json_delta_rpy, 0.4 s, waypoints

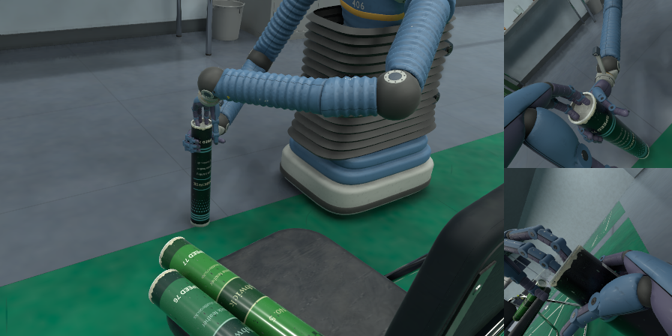R 694 -8 337, 17 97 16, 99 -17 -2, 69, tips 12 -1 143, 22 84 142, 6 82 142, -10 80 138. L 709 27 392, -10 -4 -99, 17 98 -6, 115, tips 14 12 141, 23 -110 143, 6 -125 141, -10 -96 138. Camera 1385 1251 1080, -49 -71 -50, -84 53 7

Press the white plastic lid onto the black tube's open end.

{"right": {"position": {"x": 0.1, "y": 0.7, "z": -0.4}, "rotation": {"roll": 0.2, "pitch": 0.2, "yaw": -0.1}, "grip": 0.47, "thumb": {"thumb_x": 0.0, "thumb_y": 3.6, "thumb_z": 0.7}, "index": {"index_x": -0.7, "index_y": -4.5, "index_z": -0.1}, "middle": {"middle_x": -0.1, "middle_y": -0.7, "middle_z": 0.0}, "ring": {"ring_x": 0.0, "ring_y": -0.8, "ring_z": -0.1}}, "left": {"position": {"x": -2.2, "y": 0.6, "z": -12.2}, "rotation": {"roll": 0.3, "pitch": -0.5, "yaw": -0.3}, "grip": 0.95, "thumb": {"thumb_x": 0.1, "thumb_y": 0.1, "thumb_z": 0.0}, "index": {"index_x": 1.1, "index_y": 4.1, "index_z": -1.2}, "middle": {"middle_x": 0.0, "middle_y": 6.2, "middle_z": 3.1}, "ring": {"ring_x": -0.6, "ring_y": -7.6, "ring_z": 0.5}}}
